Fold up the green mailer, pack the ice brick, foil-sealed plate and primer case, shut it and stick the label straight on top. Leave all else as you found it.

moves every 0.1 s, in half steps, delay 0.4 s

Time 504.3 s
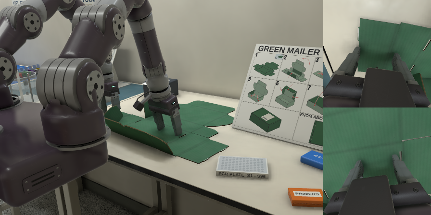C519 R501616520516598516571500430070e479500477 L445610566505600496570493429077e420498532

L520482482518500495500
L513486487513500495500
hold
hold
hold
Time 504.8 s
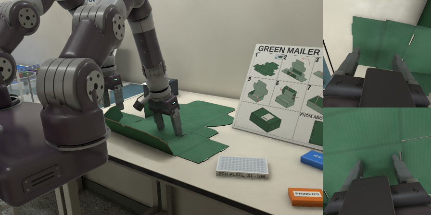C519 R501616520516598516571500430070e479500477 L450603561507600505570498429077e421490524

hold
L482508519491500506517
L465520537485500511500
L467544538486500510500
L479560524490500508500
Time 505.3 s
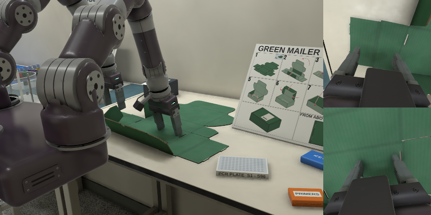C519 R501616520515598516571500430070e479500477 L451602560509599509570500429077e421489522

L489552509
L496534502
L500522500
L503518499
L503514499
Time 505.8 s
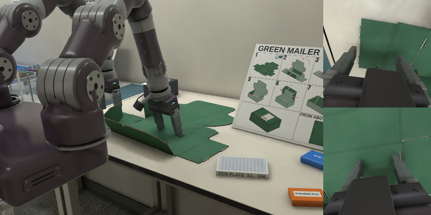C519 R501616520515598516571500430070e479500477 L444612567501600498570497429094e421500533

L500516500
hold
hold
L501516498501500503495
L504518498
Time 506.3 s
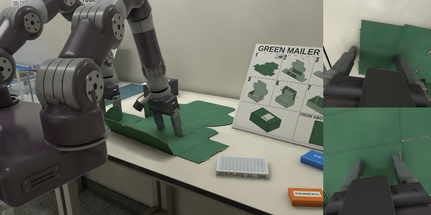C519 R501616520516597516571500430070e479500477 L444615567502600499570498429094e421502534

L500518500501500503495
L500518500
L500518500501500503495
hold
L499518502501500503495
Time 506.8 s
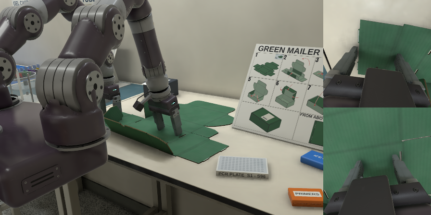C519 R501616520516597516571500430070e479500477 L445615566502600499570498429088e422502534

hold
L499518502501500503495
hold
hold
hold
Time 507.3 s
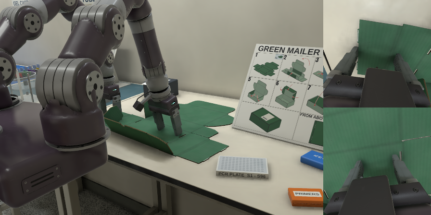C519 R501616520516597516571500430070e479500477 L445615566502600499570497429085e422502534

L500518500501500503504
hold
L500518500
L500518500502500504504
L500516500504500505500
L500512500509500511500
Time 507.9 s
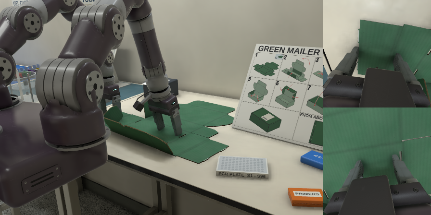C519 R501616520516597516571500430070e479500477 L445615567502600499570497429083e422502534

L500508500518500520500
L501502498524502526500
L502500497525502527500
L502498497526504530500
L503498495524504529500
L505496496524504529500
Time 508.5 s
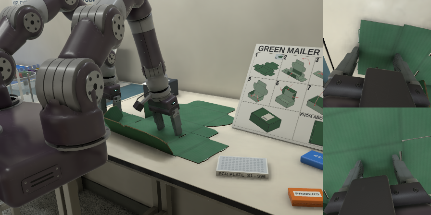C519 R501616520516597516571500430070e479500477 L445614566494600507571510430082e426501530

L505498496522504525500
L502500497516502518500
L501502498509502511500
hold
hold
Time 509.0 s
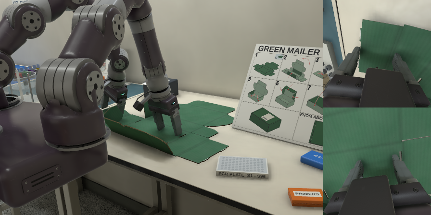C519 R501616520516597516571500430070e479500477 L446610565470590530564543436076e435502521

L497494501
L497484501498500499500
L497492501486500488500
L498508503474500475500
L497516505467500467500
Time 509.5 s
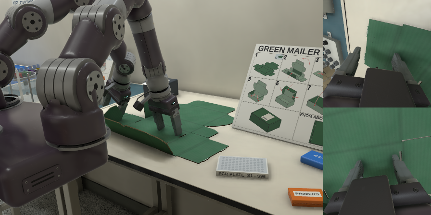C519 R501616520516597516571500430070e479500477 L446609565465587536561550439076e437502519

L497516505465500466500
L497514505465500466500
L498512503468500469500
L501506503480500479500
hold
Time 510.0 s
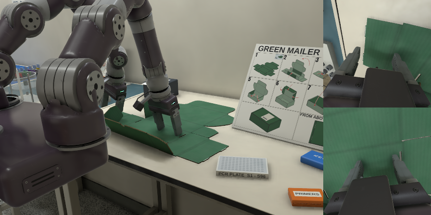C519 R501616520515598516571500430070e479500477 L445609566482597517568525431077e427498526

R501522496
L501500498500500500500
hold
L502500501500500500517
L503502499
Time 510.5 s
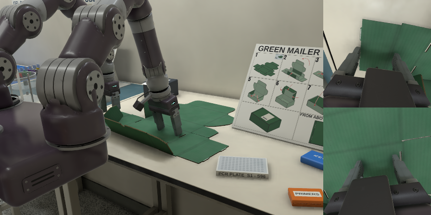C519 R501616520515598516571500430070e479500477 L444611567501600499570499429077e421499532

L502506497
L501512498
L500518500
L501522498
L501522498
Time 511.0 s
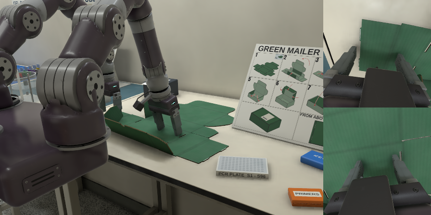C519 R501616520516598516571500430070e479500477 L445612566501600499570499429094e421500532

L500516500
L500518500
hold
hold
L500520500501500503493
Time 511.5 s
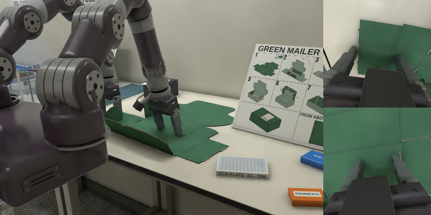C519 R501616520516597516571500430070e479500477 L445615566502600499570498429093e422502534

L499522502
L499522502
L498522503501500503493
hold
L498522503502500504493
hold
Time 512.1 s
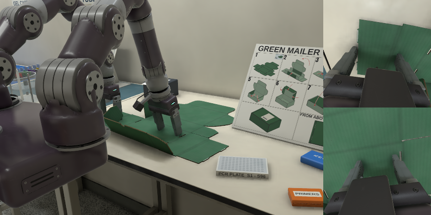C519 R501616520516597516571500430070e479500477 L445615566502600499570498429090e422502534

hold
L499522502501500503493
hold
hold
L500522500502500504492
L500520500504500508500
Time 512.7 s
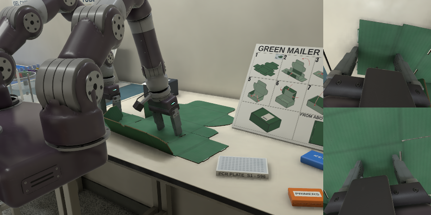C519 R501616520516597516571500430070e479500477 L445615566503600499570497429085e421502534

L500516500509500511500
L500512500515500517500
L500510500518500520500
L501508498520502521500
L501508498520502521500
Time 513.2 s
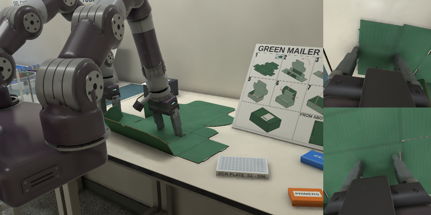C519 R501616520516597516571500430070e479500477 L445615567501600500570499429082e422502533

L501512498511502515500
L500516500503502507504
hold
hold
L500516500
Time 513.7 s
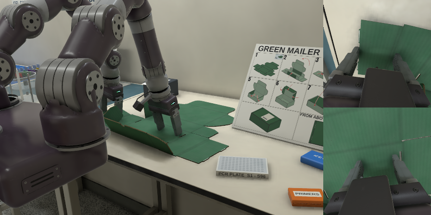C519 R501616520516597516571500430070e479500477 L445612566486598516569521431081e428500527

hold
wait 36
L501514498509502511500
L501512498518502520500
L502508497522502525500
L503508495521502526500
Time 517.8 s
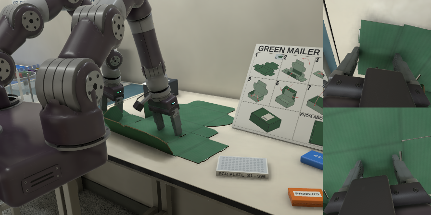C519 R501616520516597516571500430070e479500477 L445612566486598515569520431081e428500527

L503508495521502526504
L502506497517502521500
L495496504498502503504
L487490513477502484504
L488494514471500475506
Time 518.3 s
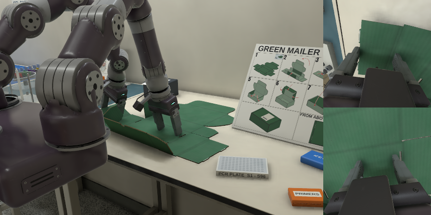C519 R501616520516597516571500430070e479500477 L446610566470590531564543437079e435502521

L492504509473500472500
L493516507475500473500
L495520507474498475500
L499522504474500475500
L502522501475500476500
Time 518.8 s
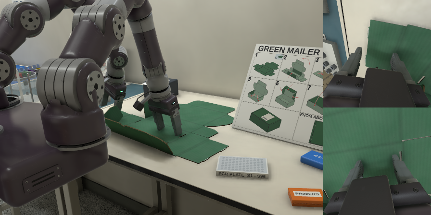C519 R501616520515598516571500430070e479500477 L444608567478595521567531432070e427498525

L502516497480500479500
L506506495487500487500
L510502492
L511496491500500500500
L510482490
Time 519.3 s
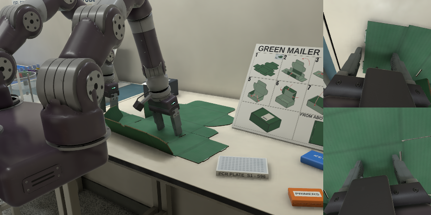C519 R501616520515598516571500430070e479500477 L442614569501600498570498429070e420502534

L512470486
L517464482
L520464477500500500500
L524474475506500499500
L526484472511500495500
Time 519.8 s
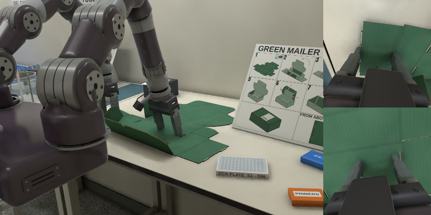C519 R501616520516598516571500430070e479500477 L444611567505600495570494429072e419499533

L526488472515500493500
L520486477514500493500
L513490487509500494500
hold
hold
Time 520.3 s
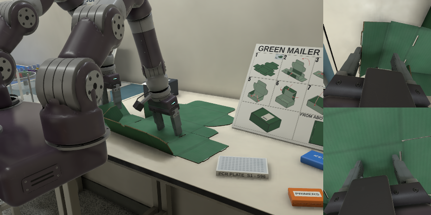C519 R501616520516597516571500430070e479500477 L449603563506600503570498429070e420492525

hold
L502500497500500500493
hold
L501500498499500502493
hold
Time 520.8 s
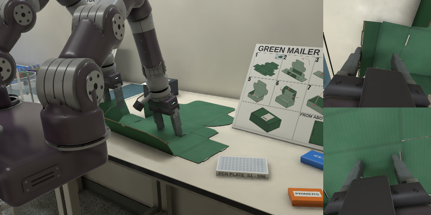C519 R501616520516597516571500430070e479500477 L451601561509599509570500429070e420490522

L503502499498500499493
hold
L501500498500500500493
L501500498
L503500499500500500493
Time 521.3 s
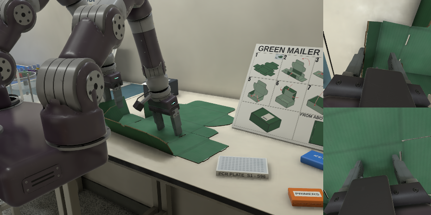C519 R501616520516598516571500430070e479500477 L451601560508599509570500429050e420490522

hold
L503500499500500500493
hold
L501502498500500500493
hold
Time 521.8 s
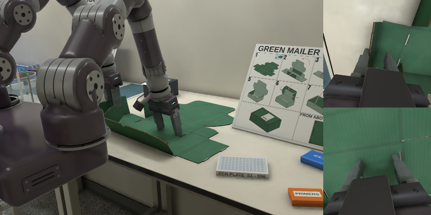C519 R501616520516597516571500430070e479500477 L451601560509599509570500429037e420489522

L501500498500500500493
hold
L501500498500500500493
hold
L500502500500500500496
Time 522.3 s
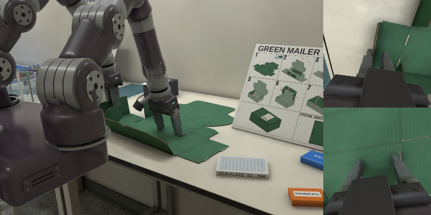C519 R501616520515598516571500430070e479500477 L451601560509599509570500429017e420489522

hold
L503500499500500500497
hold
L502494494504500505500
L499482487511500515500
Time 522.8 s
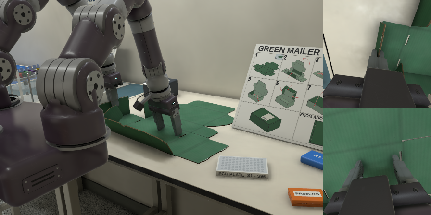C519 R501616520515598516571500430070e479500477 L451601560509599509570500429003e420489522

L502466482514500515500
L508452481507500507500
L516444477502502504500
L526444469502502504500
L536448462504502505500
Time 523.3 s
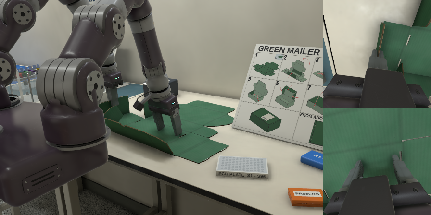C519 R501616520515598516572500431070e479500477 L451599559502599516570510430002e422487518

L544458453505504506500
L550472447505504506500
L556486443507504505500
L543494454505504503500
L521500476
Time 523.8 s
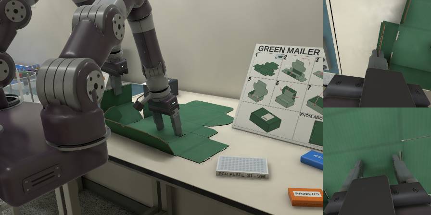C519 R501616520515598516572500431070e479500477 L458585551497598519571516431002e422480507

hold
hold
L502496504498504496540
L504490512496504495540
L501468523489504488540
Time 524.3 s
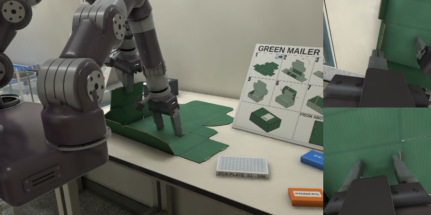C519 R501616520515598516573500431070e479500477 L467582542493597524570522432002e427481502

R502518497 L499454526484502482532
R502502497 L511472520486500481500
R501478491499500502500 L529502508492500483500
R495444475494482501500 L539540493497500486500
R486422454488462499500 L540570481501500491500
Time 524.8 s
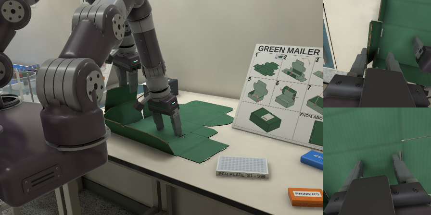C519 R501616520515598516572500431070e479500477 L467577545500598518570513430060e422478504

R480428440487450501500 L536586476502500494500
R480442438486444503500 L534590479502502494500
R478450439486444503500 L527590489503502495500
R478452439486444503500 L519588494
R478450437486442503500 L509580494
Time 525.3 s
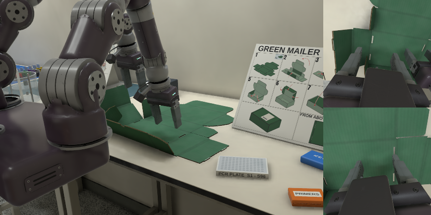C519 R499604514512598513584497446070e477488468 L476586545512598513570501429069e428485508

R480454438489446502500 L501566496501500498500
R485472461492466502500 L499546497
L498534496501500498500
L498522499
L498520499
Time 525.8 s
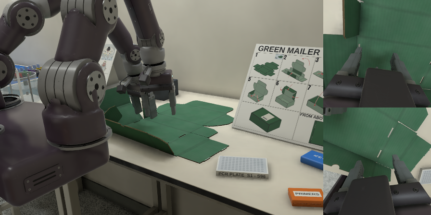C519 R494590497505600506600495497070e473476454 L481609543514598514570500429069e439499512

R500500500 L498522499
hold
hold
hold
hold
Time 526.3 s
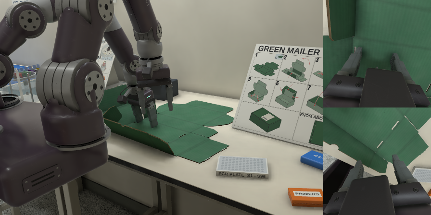C519 R493588494504600504600496507070e473475453 L482614543515598515570500429069e440501513

R503500502
R505500503
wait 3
R483506462499480502460
R465512423495460504460
R460522410493456503460
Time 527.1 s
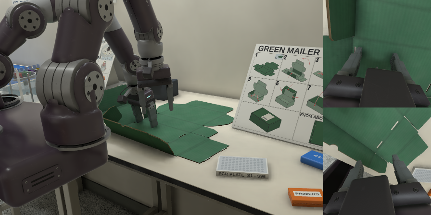C519 R493588494504600504600496507070e473475453 L482614543515598515570500429069e440501513

R465534420493462503476
R477562453
R490586486498500503500
R506596509499512502500
R521588519500516500500
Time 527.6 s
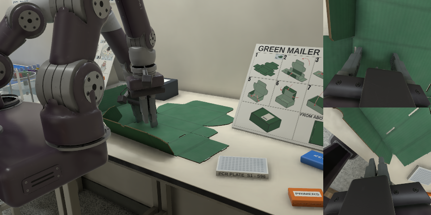C519 R485592477501600501593498536002e471473448 L482614543515598515570500429069e440501513

R538554512500514500500
R552516499500510500500
R550500498501514498500
R542500502503520499500
R539500514506528499500
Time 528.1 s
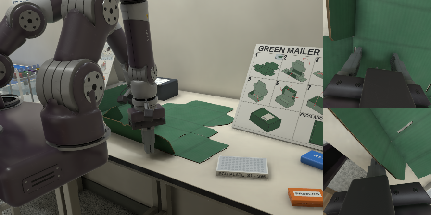C519 R488614477500600500596500529002e482488464 L482614543515598514570500429069e440501513

R536500525510534500500
R531498536512536503500
R524498543513536509500
R513500548508536513500
R502498550501534513500
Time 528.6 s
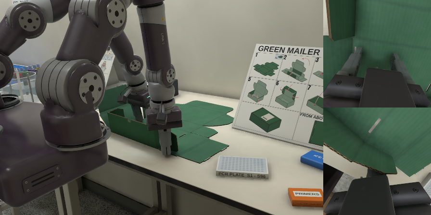C519 R499614479501600504600499508002e489489462 L482614543515598515570500429069e440501513

R490498554494534513500
R476500554490536510500
R467500548490536508500
R462498537488534507500
R461500529486534503500
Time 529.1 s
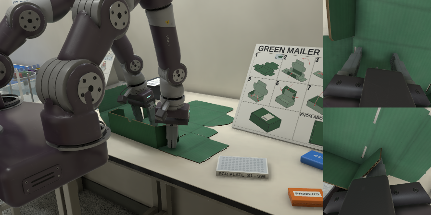C519 R502614491493599508596509474002e490492464 L482614543515598515570500429069e440501513

R458500522486536500500
R453500512487536498500
R456498501489534495500
R492486497498522496500
R531472494508510498500
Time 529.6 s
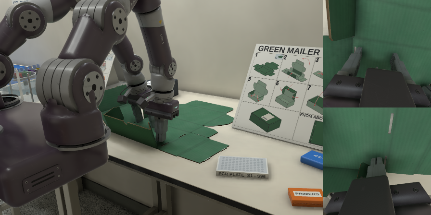C519 R491614501491600499582506443002e482495472 L482614543515598514570500429069e440501513

R543456479511504498500
R537442460506500495500
R527426443501500491500
R517424436497500491500
R509450455
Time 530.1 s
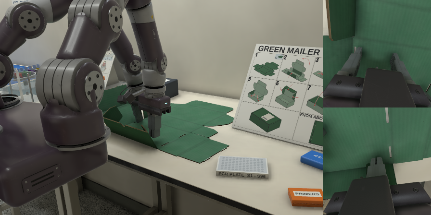C519 R491608499495600501571504429002e480490468 L482614543515598514570500429069e440501513

hold
hold
hold
hold
hold
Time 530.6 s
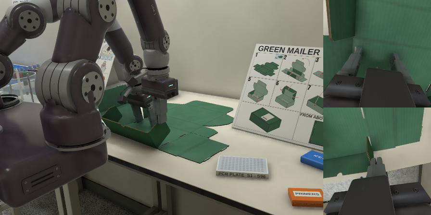C519 R495594487500600501571501429002e477478454 L482614543515598515570500429069e440501513

hold
R536498529506500492540
R568500556512500486540
R579504566516500484540
R579508566516500484540
R577518565513500487540
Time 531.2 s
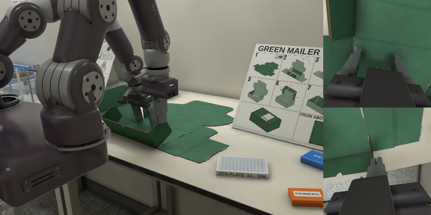C519 R496594488501600501571500430002e478478455 L482614543515598515570500429069e440501513

R574530562511500491519
R566542560507500493500
R559552555505500496500
R547566544
R535572531
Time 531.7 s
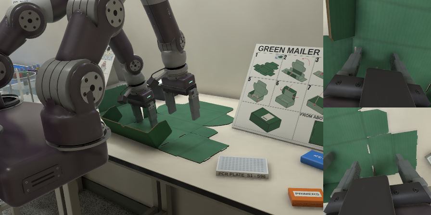C519 R517597506513598513571500430094e487488462 L482614543515598515570500429069e440501513

R518556517
R505532506
R500518500
R500516500
R501518498
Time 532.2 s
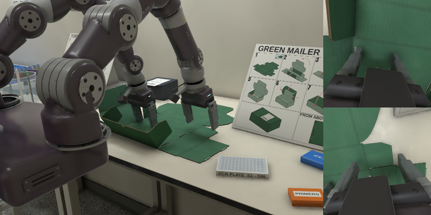C519 R530613517515598516571501430094e495505472 L482614543515598514570500429069e440501513

R501518498
hold
hold
R499518502496500499495
R496520502
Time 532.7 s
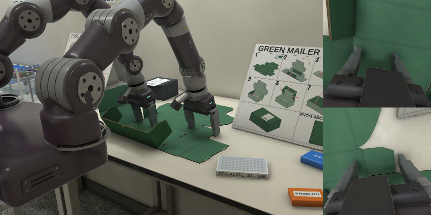C519 R530616518515597518571502430094e496506472 L482614543515598515570500429069e440501513

R500522500497500498495
hold
hold
R500522500497500498495
hold
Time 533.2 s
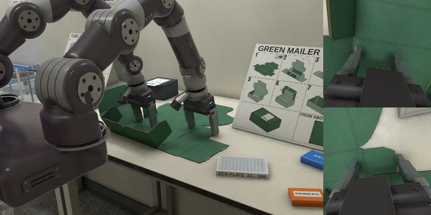C519 R529616518514597518571503430088e496506472 L482614543515598515570500429069e440501513

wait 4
R500518500490500493505
R498514499483502486500
R497508501477500480500
R497506501474500478500
R496504502473500476505
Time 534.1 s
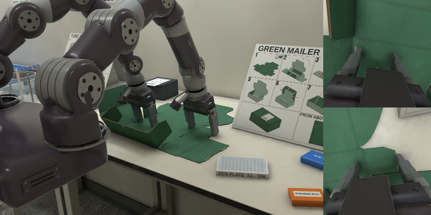C519 R529616518516597517571500430088e495506473 L482614543515598515570500429069e440501513

R496502502473498476505
R495502504473498476505
R495500504474498478505
R495502504478498483505
R496502502483498489505
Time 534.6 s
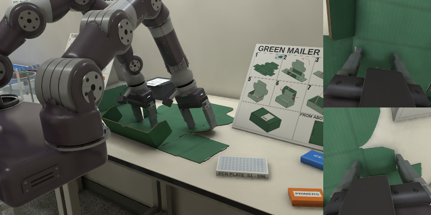C519 R529612519537593496567470432084e486508479 L482614543515598515570500429069e440501513

R505500493501496503505
R514500483518496520504
R516502484525500527500
R511508488524500529500
R507514493525500527500
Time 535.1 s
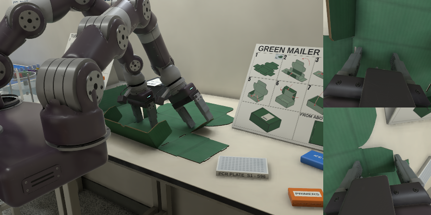C519 R528610519549586484563453438076e482512483 L482614543515598515570500429069e440501513

R506518495525500527500
R505520496525500527500
R503518499526500525500
R498512503520500521500
R495506507513500513500
